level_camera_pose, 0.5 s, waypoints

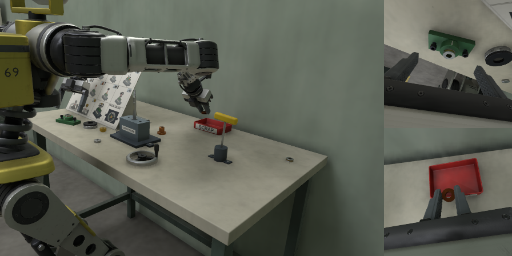R 72 293 1206, 38 74 56, 83 0 -56, 24. L -504 322 1220, -18 87 -46, 93 0 -37, 110. Base. Camera 388, 2 30 95, 100 -6 0
R518573552538574556583500444024 L374581555482587454593500463110 B500500500

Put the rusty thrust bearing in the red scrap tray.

R525579556536573558584501446000
